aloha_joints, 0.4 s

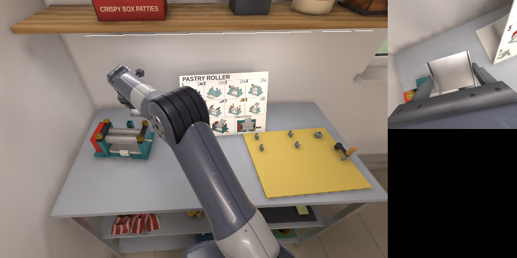R joints -35 57 41 -20 62 47, 670 345 196, 46 -5 -88, -9 -100 1, 90. Torso joints 551. Base. Head -3 46. Camera 22 151 718, 69 -3 -72, -5 -100 0
[-0.612, 0.992, 0.717, -0.355, 1.079, 0.814, 0.81, 0.551, 0.000, 0.000, 0.000, -0.047, 0.803]

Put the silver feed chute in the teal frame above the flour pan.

[-0.701, 1.197, 0.367, -0.366, 1.239, 0.863, 0.72, 0.551, 0.000, 0.000, 0.000, -0.048, 0.803]
